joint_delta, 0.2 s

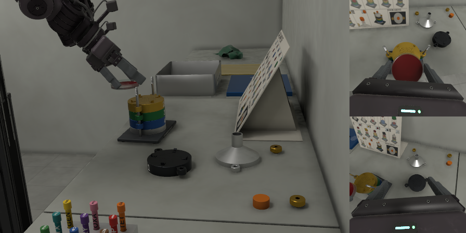R joints 66 101 -124 129 11 -22 -109, 377 -338 237, 69 12 -71, 17 -98 0, 110. L joints 21 24 -95 108 42 -59 -151, 337 -76 166, 59 -31 -74, -46 -89 0, 88. Torso joints 930. Base. Camera 402 -1350 438, 6 95 -30, 100 -8 -5

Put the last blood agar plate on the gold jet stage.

L499498507495490501504498 B500500500
